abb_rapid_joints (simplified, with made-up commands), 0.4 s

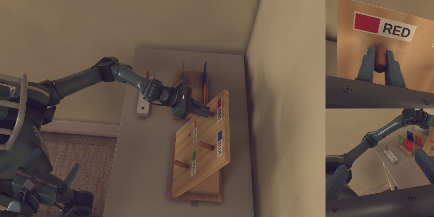R joints 69 53 -3 137 -64 65 22, 254 -107 410, 26 96 -14, 96 -27 -5, 110. L joints 88 39 -65 89 -138 70 47, 678 216 271, 89 0 -45, -1 -100 0, 17. Torso joints 345. Base. Camera 572 -624 1342, -3 62 -79, 100 8 2
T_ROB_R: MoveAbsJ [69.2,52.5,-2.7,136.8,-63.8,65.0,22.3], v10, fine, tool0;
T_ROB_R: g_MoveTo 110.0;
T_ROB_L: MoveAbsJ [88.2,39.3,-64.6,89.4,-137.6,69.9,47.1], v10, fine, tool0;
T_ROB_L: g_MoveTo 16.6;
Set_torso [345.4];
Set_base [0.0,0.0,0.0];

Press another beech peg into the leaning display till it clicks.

T_ROB_R: MoveAbsJ [68.9,52.4,-2.9,136.5,-64.0,65.1,21.8], v10, fine, tool0;
T_ROB_L: MoveAbsJ [87.5,38.1,-65.0,86.4,-138.2,67.6,46.2], v30, fine, tool0;
T_ROB_L: g_MoveTo 0.0;
Set_base [-0.1,0.0,0.0];
